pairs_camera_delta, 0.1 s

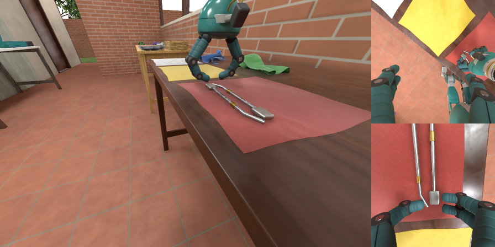R 69 -110 313, 0 82 57, -97 14 -20, 30, tips 0 -24 129, 12 23 131, -12 23 131. L -72 -328 270, 0 83 56, 83 32 -47, 126, tips 0 75 145, 12 -74 147, -12 -74 147. Base. Head 34 34. Camera 109, 0 -83 -56

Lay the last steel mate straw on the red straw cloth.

R: position x=+3 y=-27 z=-22 rotation rx=+0.0 ry=+1.4 rz=+1.0 grip=-1 thumb thumb_x=+0 thumb_y=+0 thumb_z=+0 index index_x=+0 index_y=+0 index_z=+0 middle middle_x=+0 middle_y=+0 middle_z=+0 | L: position x=+0 y=+0 z=+0 | base forward=+0 left=+0 turn_left=+0.0 | head pan=-0.1 tilt=-0.1
